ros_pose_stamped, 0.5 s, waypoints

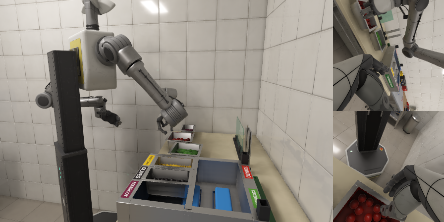R 440 -129 92, 28 -33 -90, -58 69 -43, 28, tips 15 29 134, 26 73 136, 7 73 135, -11 43 71. L 100 -15 214, -55 -80 24, -68 59 43, 104, tips 9 10 133, 25 -112 135, 6 -113 135, -11 -113 131. Base. Camera -319 -1154 490, 58 79 -21, 81 -59 -1
right_pose: {position: {x: 0.4399, y: -0.1288, z: 0.0918}, orientation: {x: -0.335, y: 0.916, z: -0.209, w: 0.076}}
right_gripper: {position: 0.0281}
right_thumb: {thumb_x: 0.0149, thumb_y: 0.0286, thumb_z: 0.1342}
right_index: {index_x: 0.0256, index_y: 0.0729, index_z: 0.1358}
right_middle: {middle_x: 0.0067, middle_y: 0.0728, middle_z: 0.1352}
right_ring: {ring_x: -0.0106, ring_y: 0.0434, ring_z: 0.0714}
left_pose: {position: {x: 0.0998, y: -0.0154, z: 0.2143}, orientation: {x: 0.406, y: -0.465, z: 0.199, w: 0.761}}
left_gripper: {position: 0.1037}
left_thumb: {thumb_x: 0.0088, thumb_y: 0.0099, thumb_z: 0.1331}
left_index: {index_x: 0.0249, index_y: -0.1124, index_z: 0.1349}
left_middle: {middle_x: 0.0065, middle_y: -0.1126, middle_z: 0.1353}
left_ring: {ring_x: -0.0114, ring_y: -0.1133, ring_z: 0.1313}
base: {forward: 0.0000, left: 0.0000, turn_left: 0.000}

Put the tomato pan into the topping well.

right_pose: {position: {x: 0.4386, y: -0.1297, z: 0.0601}, orientation: {x: -0.334, y: 0.916, z: -0.207, w: 0.077}}
right_gripper: {position: 0.0199}
right_thumb: {thumb_x: 0.0159, thumb_y: 0.0336, thumb_z: 0.1342}
right_index: {index_x: 0.0256, index_y: 0.0669, index_z: 0.1358}
right_middle: {middle_x: 0.0067, middle_y: 0.0678, middle_z: 0.1352}
right_ring: {ring_x: -0.0106, ring_y: 0.0437, ring_z: 0.0707}
left_pose: {position: {x: 0.0999, y: -0.0150, z: 0.2143}, orientation: {x: 0.406, y: -0.465, z: 0.199, w: 0.761}}
left_index: {index_x: 0.0249, index_y: -0.1125, index_z: 0.1348}
left_middle: {middle_x: 0.0065, middle_y: -0.1125, middle_z: 0.1353}
base: {forward: 0.0000, left: 0.0002, turn_left: 0.000}
